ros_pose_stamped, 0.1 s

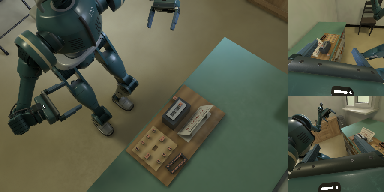R 306 -252 381, 17 97 -20, 98 -18 -6, 110. L 350 234 356, 37 -85 -38, -91 -24 -35, 110. Base. Camera 879 -362 1352, -33 27 -90, 75 66 -7
right_pose: {position: {x: 0.3057, y: -0.2516, z: 0.3805}, orientation: {x: -0.607, y: -0.480, z: -0.471, w: 0.423}}
right_gripper: {position: 0.1100}
left_pose: {position: {x: 0.3503, y: 0.2340, z: 0.3561}, orientation: {x: 0.596, y: -0.579, z: 0.516, w: 0.209}}
left_gripper: {position: 0.1100}
base: {forward: 0.0000, left: 0.0000, turn_left: 0.000}

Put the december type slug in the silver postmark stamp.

idle: true
